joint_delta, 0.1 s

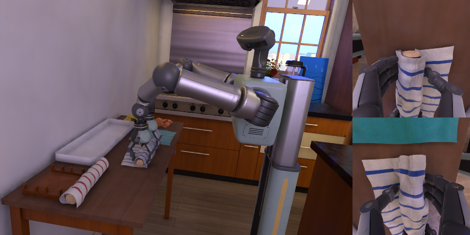R joints 108 17 -122 91 -65 21 -17, 539 -101 27, -9 -1 -100, -100 1 9, 56, tips 0 -38 145, 23 36 147, 0 36 147, -23 37 147. L joints 108 14 -121 91 -64 21 -15, 536 73 27, -8 0 -100, 100 -1 -8, 56, tips 0 38 145, 23 -36 147, 0 -36 147, -23 -36 147. Torso joints 684. Base. Camera 268 1154 545, 11 -96 -27, -99 -13 8

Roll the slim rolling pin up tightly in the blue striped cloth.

R518527512565512435538504t500498500i500502500m500502500r500502500 L517525512566512432540504t500502500i500498500m500498500r500498500 B500500500
